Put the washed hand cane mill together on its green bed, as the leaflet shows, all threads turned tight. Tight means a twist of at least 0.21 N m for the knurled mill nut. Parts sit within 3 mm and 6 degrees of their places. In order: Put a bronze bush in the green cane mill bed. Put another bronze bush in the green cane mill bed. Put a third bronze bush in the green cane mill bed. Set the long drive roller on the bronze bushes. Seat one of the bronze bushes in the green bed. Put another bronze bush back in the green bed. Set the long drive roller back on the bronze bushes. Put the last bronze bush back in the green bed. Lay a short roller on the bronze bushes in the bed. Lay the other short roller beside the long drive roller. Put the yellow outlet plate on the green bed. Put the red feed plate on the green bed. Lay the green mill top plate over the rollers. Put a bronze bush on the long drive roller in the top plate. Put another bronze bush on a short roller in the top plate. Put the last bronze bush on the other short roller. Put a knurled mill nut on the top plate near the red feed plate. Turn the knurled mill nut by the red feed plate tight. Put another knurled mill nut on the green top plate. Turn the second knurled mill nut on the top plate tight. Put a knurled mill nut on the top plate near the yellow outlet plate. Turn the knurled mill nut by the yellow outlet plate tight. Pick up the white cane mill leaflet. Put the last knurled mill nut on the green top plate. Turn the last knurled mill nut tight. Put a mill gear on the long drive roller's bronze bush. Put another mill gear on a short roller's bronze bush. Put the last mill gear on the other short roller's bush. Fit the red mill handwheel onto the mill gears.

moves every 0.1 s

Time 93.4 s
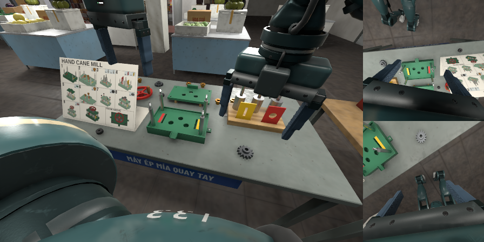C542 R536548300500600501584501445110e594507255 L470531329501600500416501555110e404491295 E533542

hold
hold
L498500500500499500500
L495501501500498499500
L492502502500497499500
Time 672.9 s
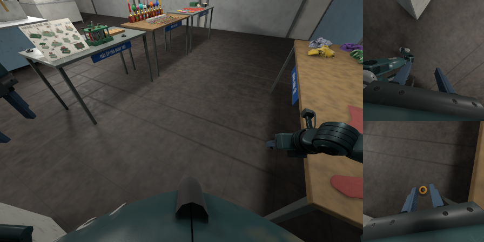C546 R588610325502585552600500495030e633551240 L408558300500600501503499600060e366536247 E503546

B532495507
B535494508
B538494509
B542494510
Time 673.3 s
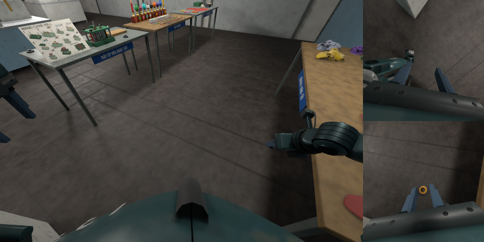C546 R588610325502585552600500495030e634551242 L408558300500600501503500600060e367536248 E503546

B546493511
B549492512
B551492512
B554492513
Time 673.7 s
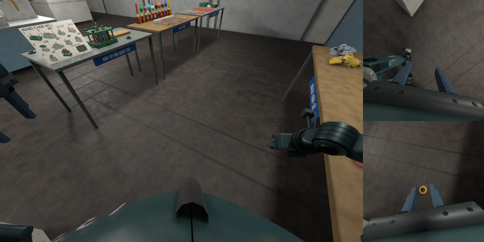C546 R588610325502585552600501495030e633551239 L408558300500600501503499600060e366536247 E503546

B556492513
B559491514
B562490515
B565490516
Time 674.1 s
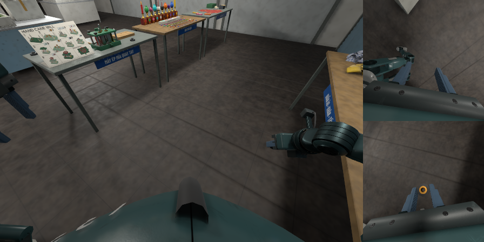C546 R588610325502585552600500495030e634551240 L408558300500600501503499600060e366536247 E503546

B566490515
B569490516
B571489517
B571489517
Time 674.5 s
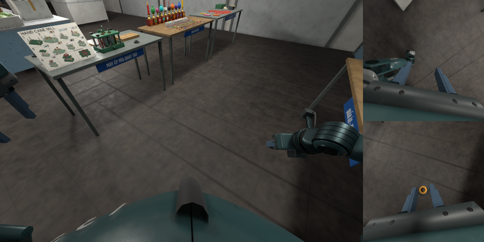C546 R588610325502585552600500495030e634551239 L408559300500600500503500600060e366536247 E503546

B572489517
B573489517
B573489517
B575489518
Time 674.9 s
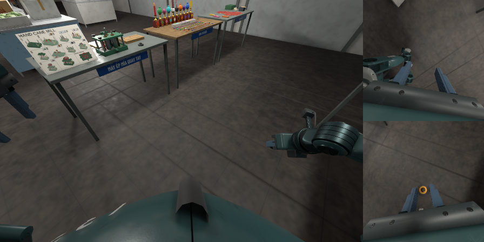C546 R588610325502585552600500495030e634551239 L408559300500600501503500600060e366536247 E503546

B575489518
B575489518
B575489517
B574489517
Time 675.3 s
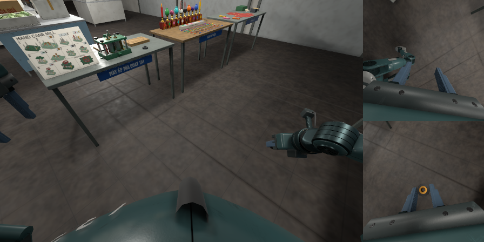C546 R588610325502585552600500495030e634551239 L408558300500600500503500600060e366536247 E503546

B575489518
B574489518
B573489517
B571489516
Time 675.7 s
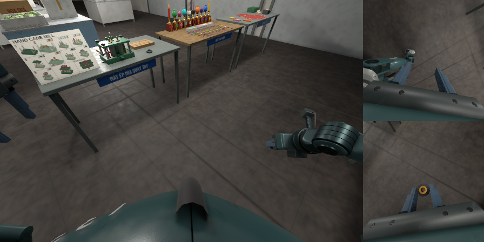C546 R588610325502585552600500495030e634551239 L408559300500600500503500600060e366536247 E503546

B569489516
B567490516
B567490517
B565490516
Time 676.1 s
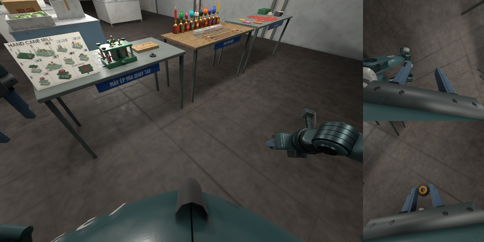C546 R588610325502585552600501495030e633551239 L408559300500600500503500600060e366536247 E503546

B563490515
B561491514
B558491513
B555491513
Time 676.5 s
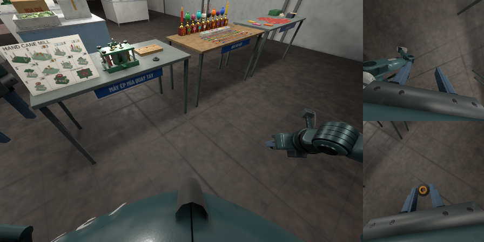C546 R588610325502585552600501495030e634551243 L408558300500600500503500600060e367536249 E503546

B552492513
B550493512
B547493511
B544493510
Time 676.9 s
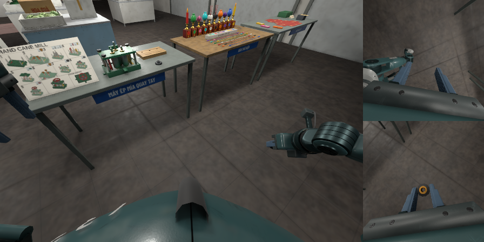C546 R588610325502585552600500495030e634551242 L408559300500600500503500600060e367536249 E503546

B539493509
B536494509
B533495508
B530496507
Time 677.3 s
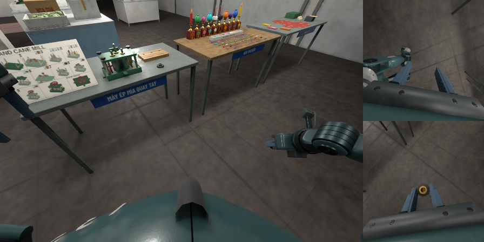C546 R588610325502585552600501495030e633551239 L408559300500600500503500600060e366536247 E503546

B526496506
B522496505
B518497504
B514498503
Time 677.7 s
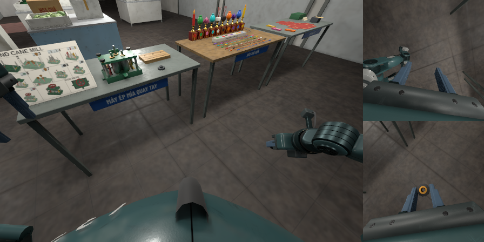C546 R588610325502585552600501495030e633551239 L408558300500600500503500600060e366536247 E503546

B510498503
B506499502
hold
hold
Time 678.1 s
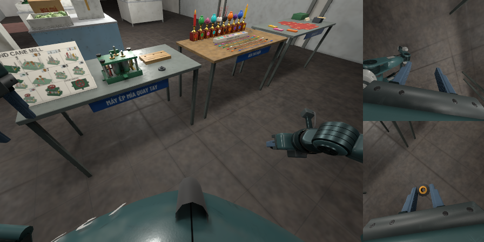C546 R588610325502585552600501495030e633551239 L408558300500600500503500600060e366536247 E503546

hold
hold
hold
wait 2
B504500502
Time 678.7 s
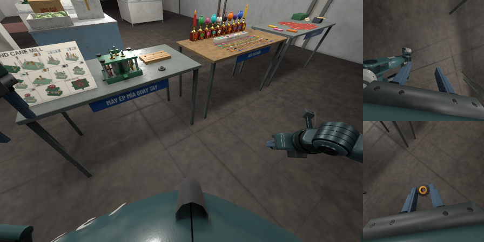C546 R588610325502585552600500495030e634551239 L408559300500600500503500600060e366536247 E503546

B511500506
B518500511
B525501515
B532501519
